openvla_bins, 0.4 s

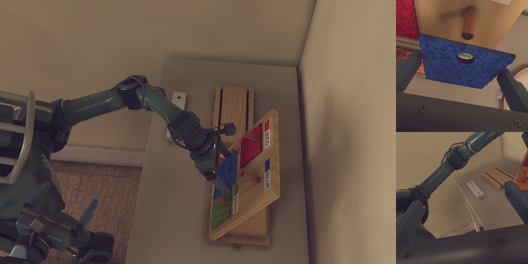R -292 145 1063, 33 -64 69, 93 32 -16, 110. L 74 104 1259, 51 57 65, -8 78 -62, 103. Base. Camera 1342, 2 -62 -79

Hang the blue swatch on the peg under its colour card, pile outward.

128 128 128 128 128 128 255 143 135 135 129 127 129 230 128 128 128
